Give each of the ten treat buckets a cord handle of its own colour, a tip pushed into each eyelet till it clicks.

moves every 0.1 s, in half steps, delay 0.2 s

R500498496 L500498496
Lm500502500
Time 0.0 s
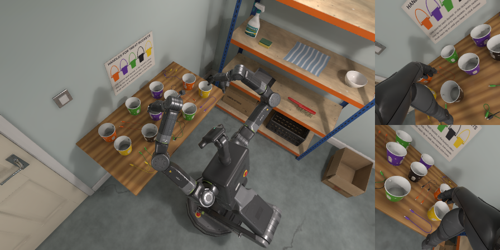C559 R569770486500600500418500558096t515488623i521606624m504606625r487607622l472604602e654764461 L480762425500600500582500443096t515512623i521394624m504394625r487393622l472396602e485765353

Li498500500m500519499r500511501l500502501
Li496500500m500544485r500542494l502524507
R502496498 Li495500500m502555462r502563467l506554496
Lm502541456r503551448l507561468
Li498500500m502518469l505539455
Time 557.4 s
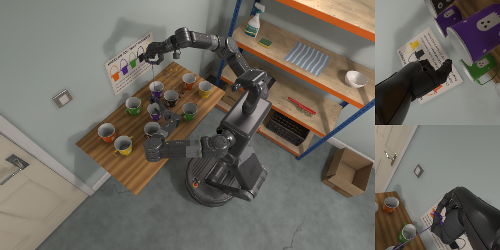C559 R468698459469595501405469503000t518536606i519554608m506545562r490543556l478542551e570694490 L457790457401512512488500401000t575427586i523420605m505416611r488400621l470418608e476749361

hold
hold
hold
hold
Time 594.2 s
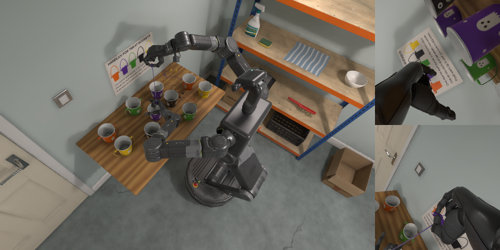C559 R468703459469595501405469503000t517536606i519554609m506545562r490543556l478542551e570695493 L457790457401512512488500401069t519510624i516395624m506457574r490460566l479461559e476749361

hold
hold
hold
hold
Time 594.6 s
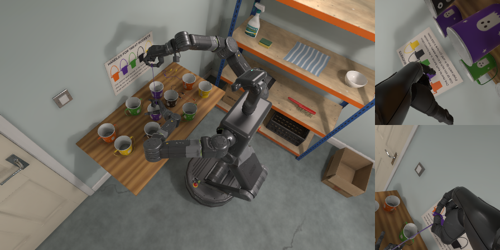C559 R468703459469595501405469503000t517536606i519554609m506545562r490543556l478542551e570695493 L457790457401512512488500401072t515512623i516394624m506456574r490460566l479461559e476749361

hold
hold
hold
hold
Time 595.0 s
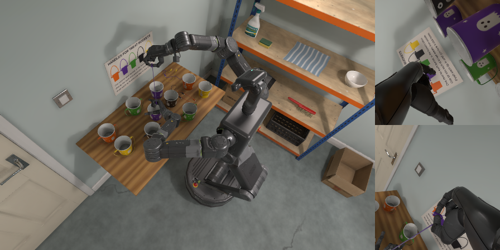C559 R468703459469595501405469503000t517536606i519554609m506545562r490543556l478542551e570695493 L457790457401512512488500401072t515512623i516394624m506456574r490460566l479461559e476749361

hold
Li500501500
Lt500496501i500505501
Li500507501
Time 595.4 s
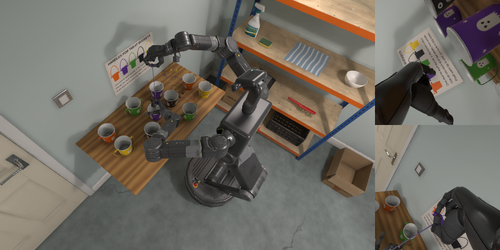C559 R468703459469595501405469503000t517536606i519554609m506545562r490543556l478542551e570695493 L457790457401512512488500401072t515512623i516394624m506456574r490460566l479461559e476749361

Lt500496501i500510501
Rt503513494i503485488 Lt500493501i500508501
Lt500494500i500507500
Li500506497
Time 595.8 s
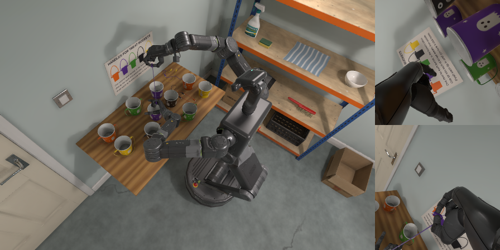C559 R468703459469595501405469503000t517536606i519554608m506545562r490543556l478542551e570695493 L457790457401512512488500401063t515508624i516404625m506456574r490460566l479461559e476749361

Lt500497500i500505496
Lt499495500i499505492
Lt500495500i500505493
Lt500496499i500504492
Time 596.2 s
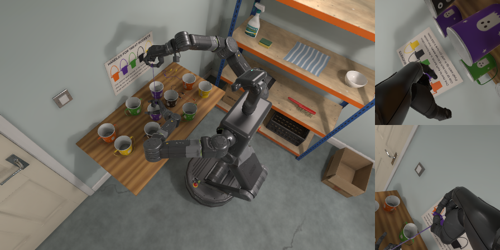C559 R468703459469595501405469503000t518536607i519554608m506545562r490543556l478542551e570695493 L457790457401512512488500401053t515502624i516412623m506456574r490460566l479461559e476749361

Lt500496495i500504492
Lt500495492i500504492
Lt500495493i501505495
Lt500495492i501505498
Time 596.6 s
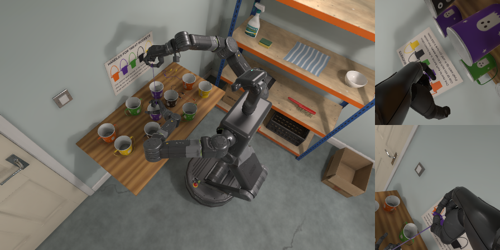C559 R468703459469595501405469503000t518536607i519554608m506545562r490543556l478542551e570695493 L457790457401512512488500401042t515495622i515419611m506456574r490460566l479461559e476749361

Lt500495492i501505499
Lt500496493i500505500
Lt500496494i500505500
Lt501496496i501505500
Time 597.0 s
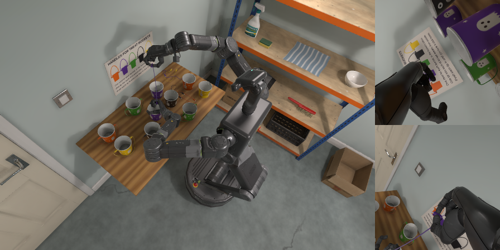C559 R468703459469595501405469503000t518536607i519554608m506545562r490543556l478542551e570695493 L457790457401512512488500401033t515488613i516425608m506456574r490460566l479461559e476749361

Lt501495498i501505500
Lt501495499i501505500
Lt500495500i500505500
Lt500496500i500505500
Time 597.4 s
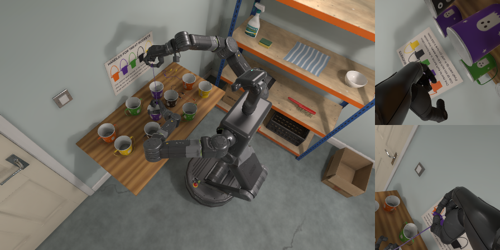C559 R468703459469595501405469503000t518536607i519554608m506545562r490543556l478542551e570695493 L457790457401512512488500401023t516482607i517432607m506456574r490460566l479461559e476749361

Lt500497500i500505500
Lt501495500i500505500
Lt501495500i500505500
Lt501495500i501505500
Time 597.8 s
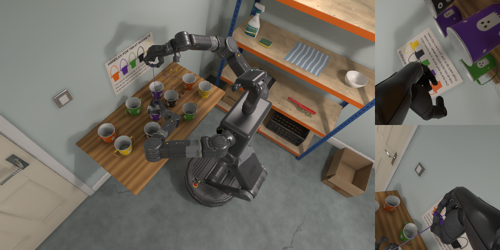C559 R468703459469595501405469503000t518536607i519554608m506545562r490543556l478542551e570695493 L457790457401512512488500401016t516477607i518437608m506456574r490460566l479461559e476749361

Lt501495500i501505500
Lt501496500i501505500
Lt500495500i500505500
Lt500495500i500505500
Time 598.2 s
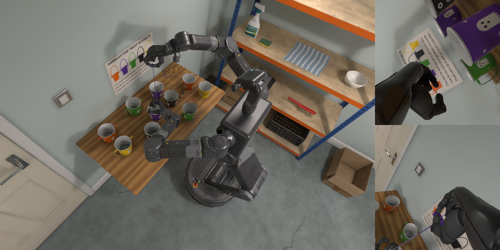C559 R468703459469595501405469503000t518536607i519554608m506545562r490543556l478542551e570695493 L457790457401512512488500401007t517471607i519443608m506456574r490460566l479461559e476749361

Lt500495499i501505499
Lt500496500i501505499
Lt500496500
Lt500496500i500502499
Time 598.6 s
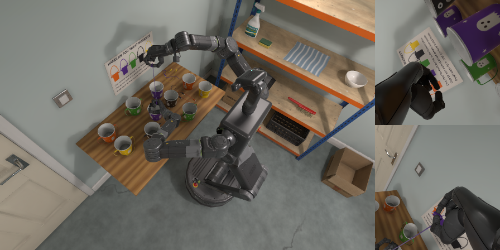C559 R468703459469595501405469503000t518536607i519554608m506545562r490543556l478542551e570695493 L457790457401512512488500401000t518465606i520450608m506456574r490460566l479461559e476749361

Lt500495499
Lt500494499
Li500499500
Lt501495497i501503498m500500499r500500499
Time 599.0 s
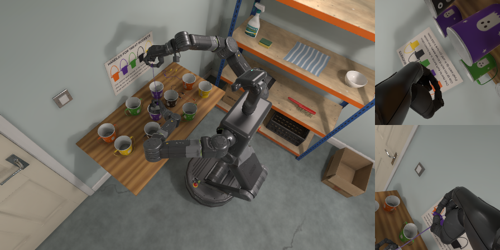C559 R468703459469595501405469503000t518536607i519554608m506545562r490543556l478542551e570695493 L457790457401512512488500401000t517462607i519451608m506456574r490460566l479461559e476749361

Lt502490493i502509493m500500497r500500497l500500498
Lt503484488i503515488l501500497
Lt503484488i503515488m500500497r500500497
Lt503484489i503515489m500500497r500500497l501499497
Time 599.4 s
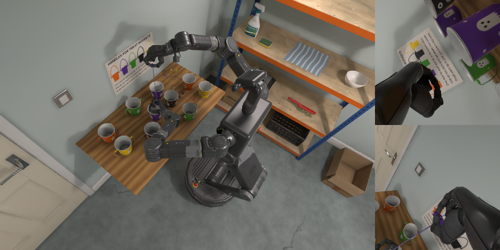C559 R468703459469595501405469503000t518536607i519554608m506545562r490543556l478542551e570695493 L457790457401512512488500401000t517460606i520450608m506456573r490460565l479461559e476749361

Li504517488m500500497r500500497
Lm500500497r500500497l500500498
Lm500500497r500500497l500500498
Li504517487m500500497l500500498
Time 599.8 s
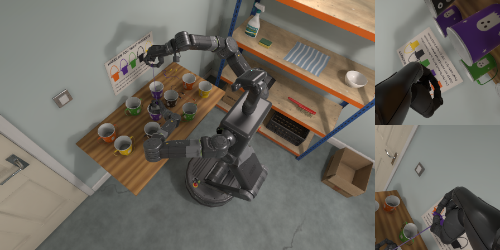C559 R468703459469595501405469503000t518536607i519554608m506545562r490543556l478542551e570695493 L457790457401512512488500401000t517460606i520450607m506456569r490460561l479460555e476749361

Lt503483488m500500497r500499497l500499498
Lm500500497l500499498
hold
Lm500499498r499499499l500499499
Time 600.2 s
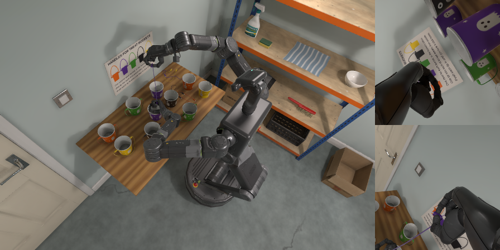C559 R468703459469595501405469503000t518536607i519554608m506545562r490543556l478542551e570695493 L457790457401512512488500401000t517460606i519451608m507456565r491460558l479460553e476749361

hold
Lr499498499
Ll500499500
hold
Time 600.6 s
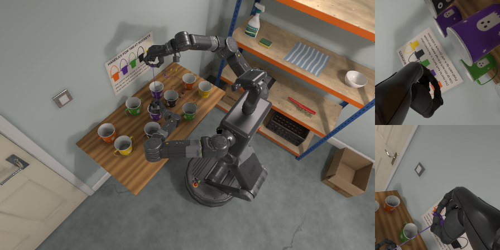C559 R468703459469595501405469503000t518536607i519554608m506545562r490543556l478542551e570695493 L457790457401512512488500401000t517460606i519451608m507455563r490458556l478459551e476749361

hold
hold
hold
hold
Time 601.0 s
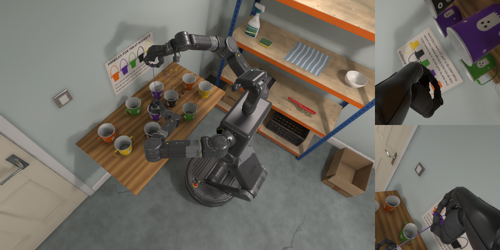C559 R468703459469595501405469503000t518536607i519554608m506545562r490543556l478542551e570695493 L457790457401512512488500401000t517460606i519451608m507455563r490457556l478458551e476749361

hold
hold
hold
hold
